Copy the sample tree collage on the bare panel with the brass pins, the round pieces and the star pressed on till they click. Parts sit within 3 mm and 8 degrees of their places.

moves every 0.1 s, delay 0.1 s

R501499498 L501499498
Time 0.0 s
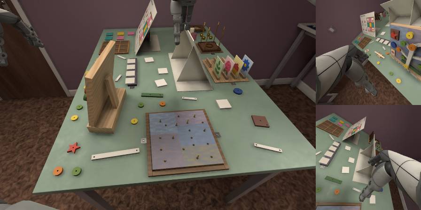C546 R517550380500600500521500598103t509490633i525612635m507613635r489613631e587516312 L398555356500600500479500402104t509510633i525388635m506387635r489387631e354560275 E512546

Li499500500m500502500
Li497500500m499521498r499511501
R501499499 Li494500500m499547484r499545493
Li493500500m500558458r500563468
Lm501542454r501554444
Li497500500m501518467r502525450
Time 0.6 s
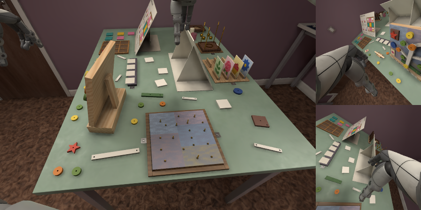C546 R517550380500600500521500598103t509490633i525612635m507613635r489613631e587516312 L398555356500600500479500402075t509510633i517388635m506449598r488452600e354560275 E512546

hold
Lm500501493
Lm500500495r500499497
Ri499500500m500498500
Ri497500500m499479498r500489501
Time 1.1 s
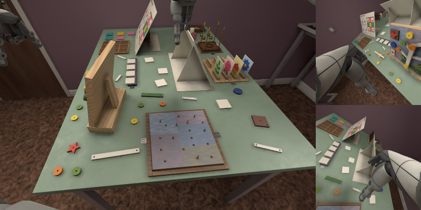C546 R517550381500600500521500598103t509490633i525612635m507612635r489613631e587516312 L398555356500600500479500402073t509510633i516388634m506453581r489456572e354560275 E512546

Ri494500500m498453484r499455493
Ri493500499m500442458r499437468
Rm501458454r500447443
Rm502482467r501475449
Rr501494476
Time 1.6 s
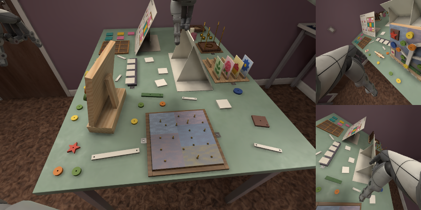C546 R517550380500600500521500598073t509490633i517612634m506548588r488543580e587516312 L398555356500600500479500402073t509510633i516388634m506453580r489456571e354560275 E512546

Rm500499493r501499493
Rm500500495r501501497
hold
hold
hold
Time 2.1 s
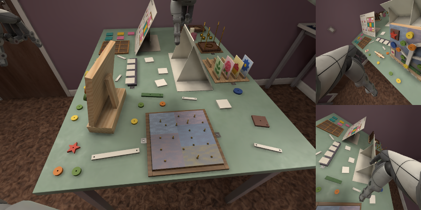C546 R517550380500600500521500598073t509490633i517612634m507547580r490544571e587516312 L398555356500600500479500402073t509510633i516388634m506453580r489456571e354560275 E512546

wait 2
R491513498500496500500t500503501i499497501
R481527498500492500500t501506501i499490502
R475536497500491500500t502509500i500487501
R474538496501491501500t502510500i500487500
R475540494501491501500t501510500i500489498
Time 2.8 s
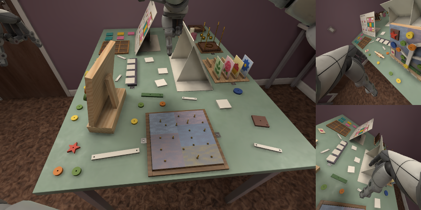C547 R508564380500600500509500600057t510500634i516598635m507547580r490544571e584523315 L398555356500600500479500402073t509510633i516388634m506453580r489456571e354560275 E512546

R475541493500491500500t502510498i500490494
R476541492500491500500t502510494i500490491
R477541492500491501500t502510491i500491490
R479543490500491501500t502510490i500491494
R481542490500492501500t502510494i500496498e491531506
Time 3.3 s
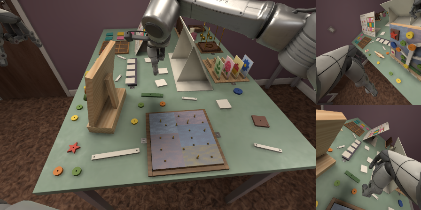C546 R495586376500600500493500600032t514516625i516582624m507547580r490544571e579535318 L398555356500600500479500402073t509510633i516388634m506453580r489456571e354560275 E512546

R481543488501493500500t501504497i501496500
R482543488501495500500t500500499
R480543489t500499500
R479542490500501501500t500501500
R482537493500505501500t501504500
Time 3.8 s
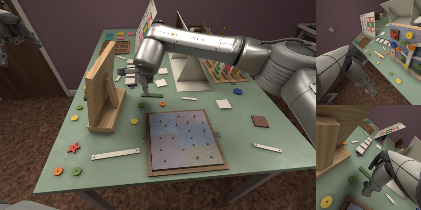C546 R485610371500600500486500599026t515520622i517578624m507547580r490544571e572549320 L398556356500600500479500402073t509510633i516388634m506453580r489456571e354560275 E512546

R487532495500506500500
R493524497500505500500t500501500i500498499 L501498499
R497516498500504500500t500501500i499500500
R500508499t500501500
R500504498501501500500i500501500
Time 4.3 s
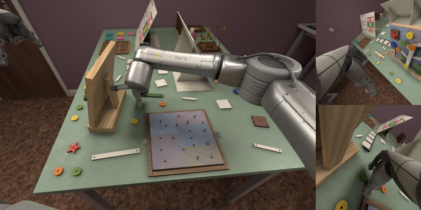C546 R481622370500600500495500600023t515523622i517578624m507547580r490544571e566555321 L398556356500600500479500402073t509510633i516388634m506453580r489456571e354560275 E512546

hold
R501499499
hold
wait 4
R501498498
hold
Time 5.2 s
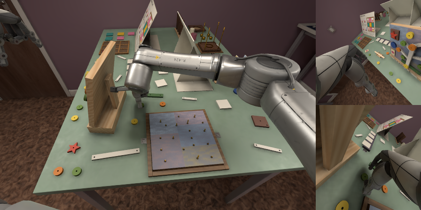C546 R481622370500600500495500600022t515524622i517578623m507547580r490544571e566555321 L398556356500600500479500402073t509510633i516388634m506453580r489456571e354560275 E512546

R501498498
hold
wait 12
R501509500
R501517501500501500500
R500518501
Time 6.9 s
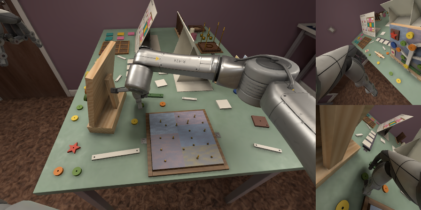C546 R481625370500600500495500600022t515524622i517578623m507547580r490544571e565557321 L398556356500600500479500402073t509510633i516388634m506453580r489456571e354560275 E512546

R500512500
R500509499
R501508498
R501505498
Rt500501500i500499501
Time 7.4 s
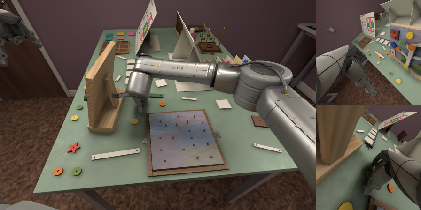C546 R480630371500600501496499600022t515524622i517578623m507547580r490544571e564560321 L398556356500600500479500402073t509510633i516388634m506453580r489456571e354560275 E512546

R501504499t500504501i500496501
hold
Rt501504501
Rt501505500i501496500
Ri501496500
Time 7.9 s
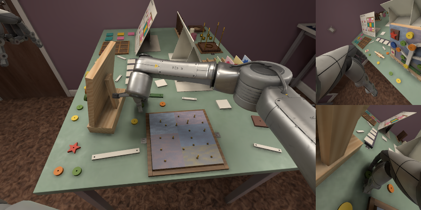C546 R481630371500600501496499600017t516528622i517575623m507547580r490544571e564559321 L398556357500600500479500402073t509510633i516388634m506453580r489456571e354560275 E512546

Rt501505500
Ri500496501
Rt501504500
Rt501504500
Ri500496501
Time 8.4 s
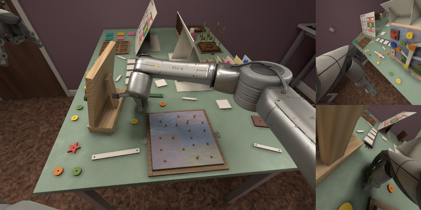C546 R481630371500600501496499600011t517533622i518573623m507547580r490544571e564559321 L398556356500600500479500402073t509510633i516388634m506453580r489456571e354560275 E512546

Rt500501500i500499500m500500499
Rt500503499i501496499m500500497r500500497
Rt500503499m500500496
Rt500503500r500500497
Rt500503500i500496500m500500497r499500497
Rt500503500m500500497r499500497
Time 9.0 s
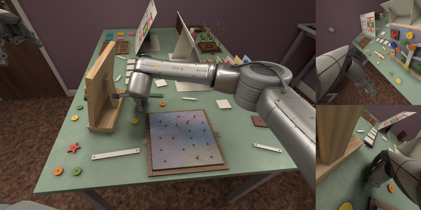C546 R481630371500600501496499600010t517533621i518573622m507547576r490544568e564560321 L398556356500600500479500402073t509510633i516388634m506453580r489456571e354560275 E512546

hold
Rt500503500m500500497r500501497
hold
Rt500503500m500500497r500501497
hold
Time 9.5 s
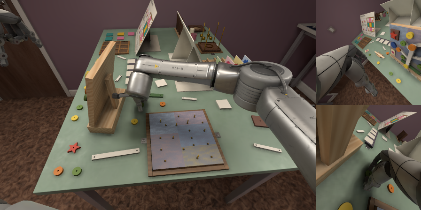C546 R481630371500600501496499600010t517533621i518573622m507547571r489545563e564560321 L398556356500600500479500402073t509510633i516388634m506453580r489456571e354560275 E512546

Rt500503500m500501498r500501499
R501499498e501505499
R502490497
R505478495
R511468490500502500500t500503499
R521466482500504500500i500497500m500500501r500500501
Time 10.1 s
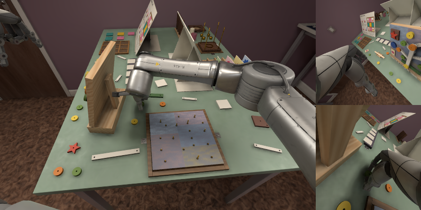C547 R482624370500600500496500600010t517533622i518572623m507548570r489546562e568556320 L398556356500600500479500402073t509510633i516388634m506453580r489456571e354560275 E512546

R532472473500507500500m500500502r500499502
R539479468499508500500t500503499
R543486464499509500500t500504499i501495498
R545491463499509499500t500504499r500500499e536496492
R546496462499509499500t500505499m500500499e536498490
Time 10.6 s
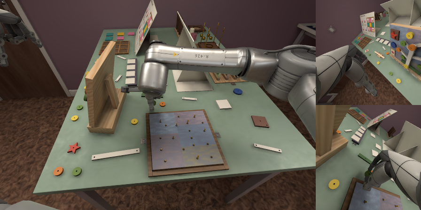C546 R499613355499600501509499600010t517533622i518572623m507548572r489545564e586548318 L398556356500600500479500402073t509510633i516388634m506453580r489456571e354560275 E512546

R545498462499509499500t500505499r500501498e534498489
R546499462499510499500t500505499m500500498
R545500462499510499500t500504499
R545500462499509499500
R545500462499508499500
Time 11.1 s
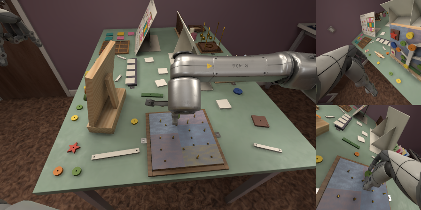C546 R525612335500600501527499596010t517533622i518572623m507548570r489546562e604547311 L398555356500600500479500402073t509510633i516388634m506453580r489456571e354560275 E512546

R546500462499508500500
R543502465499508500500
R536505470499507499500
R526507478499506499500e514498489
R516510486499504499500e506495495
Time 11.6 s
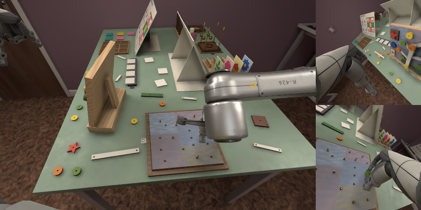C546 R543613320499600501538499593010t517533622i518572623m507548570r489546562e619546302 L398555357500600500479500402073t509510633i516388634m506453580r489456571e353560275 E512546

R508509493499503499500e502497499
R504505496t500503499i501497499m500500501e498499501
R502502498t500502499i500497499m500500502r500499501
Rm500500503r500499502
hold
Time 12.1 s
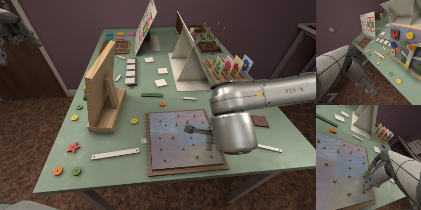C546 R546616317500600500541500591011t517533622i518572623m507548571r489545562e619545301 L398555357500600500479500402073t509510633i516388634m506453580r489456571e353560275 E512546

Rt500503500r500500502
hold
hold
hold
hold
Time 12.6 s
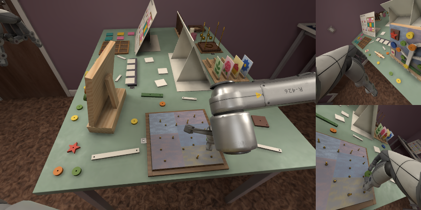C546 R546616317500600500541500591011t517533622i518572623m507548573r489545565e619545301 L398555357500600500479500402073t509510633i516388634m506453580r489456571e353560275 E512546

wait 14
R500504499
R499507500
R499509501501501501500
R500508501
R500507499
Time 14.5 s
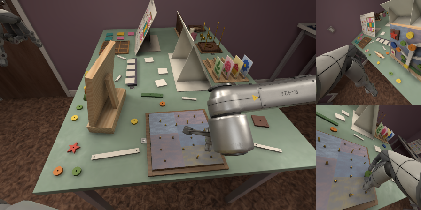C546 R546620318500600501542500591011t517533622i518572623m507548573r489545565e619548302 L398555357500600500479500402073t509510633i516388634m506453580r489456571e353560275 E512546

R500504499
R500503499
R501503499
R502503499
R503503500
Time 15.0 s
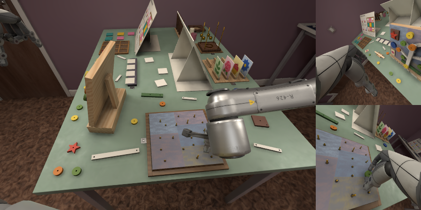C546 R546622318500600501542499591011t517533622i518572623m507548573r489545565e619549302 L398555357500600500479500402073t509510633i516388634m506453580r489456571e353560275 E512546

R502504500
R500505499
hold
R500501499
hold
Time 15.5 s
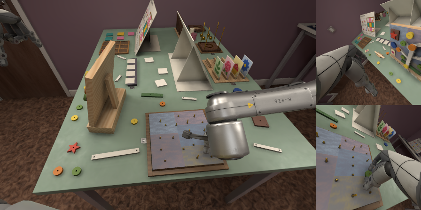C546 R546624318499600501542499591011t517533622i518572623m507548573r489545565e619551302 L398555357500600500479500402073t509510633i516388634m506453580r489456571e353560275 E512546

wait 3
Rt500502500i500499500
Rt500501500
Rt500499500i500501500
hold
Rt500499500i500501500
Rt500498500i500501500
Rt499495500i499505500
Rt499492500i499506500m500499503r500499503
Rt499492499m500499505r500499504
Rt499493499i500503500m500500506r500499505
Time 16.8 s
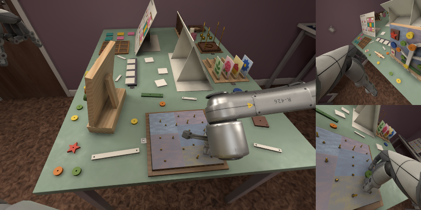C546 R546624318499600501542499591021t515525622i517578623m507547575r489544567e618551302 L398555357500600500479500402073t509510633i516388634m506453580r489456571e353560275 E512546

Rt500498500m500500504
R501499499t500502501r500500502
R501497499m500500501r500500501
R501496499m500500501
R500494499t500501500i500498501
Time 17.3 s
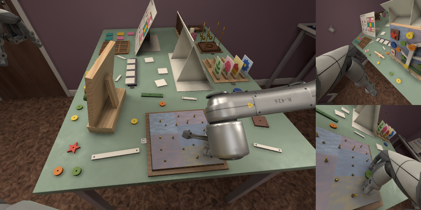C546 R546624318499600501542499591023t515524623i517580623m507547579r489544571e619550302 L398555357500600500479500402073t509510633i516388634m506453580r489456571e353560275 E512546

R500492499i500497501
R501492499499500499500t501503499i500498500
R503494499t501506500i500496500
R503497499500500500500t501505500i501493500
Rt501504500i501491500
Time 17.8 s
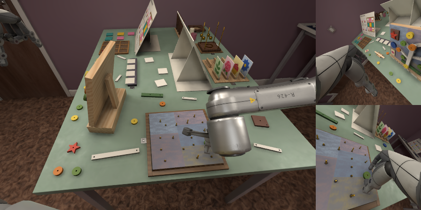C546 R547621318500600500542500591015t516529622i517574624m507547580r489544571e619548302 L398555357500600500479500402073t509510633i516388634m506453580r489456571e354560275 E512546

R501501499t501505500i501495500
Rt501505500i501495500
Rt500503499i500497499m500500499
Rt500501500i500499500m500500501
Ri500499500
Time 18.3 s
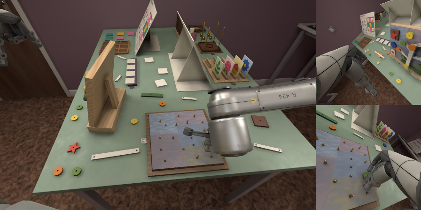C546 R547621318500600500542500591006t517534622i519567624m507547580r489544571e619548301 L398555357500600500479500402073t509510633i516388634m506453580r489456571e353560275 E512546

Rm500500501
Rt500501500
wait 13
Rt500503500i500496500
R501500498t501505500i500495500
R501501498i501495500
R501501499t501505500i501495500
R500502499t501505500i501495500
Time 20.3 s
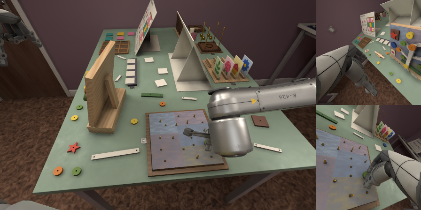C546 R547621318500600500542500591000t518539622i519562624m507547580r489544571e619548301 L398555357500600500479500402073t509510633i516388634m506453580r489456571e353560275 E512546

R500503499i500495500
R501505499t501505500i500495499
R501508499t500502499i500498499m500500499
R501511498t500504498i500497498m500500497r500500498
R501515498t500507497i501494497m500500496r500500497
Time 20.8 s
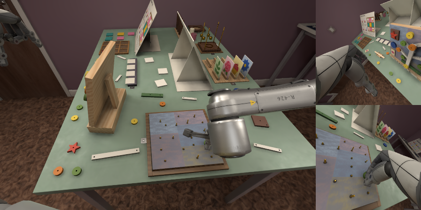C546 R547623319500600501542499591000t519543621i520557622m507547579r489544570e619550302 L398555357500600500479500402073t509510633i516388634m506453580r489456571e354560276 E512546

R500518498t500507498r500500497
R500520498t500507499m500500497r500500497
Rt500506500i501494500m500500497r500500497
hold
R500519498t500506501m500500497r500501497
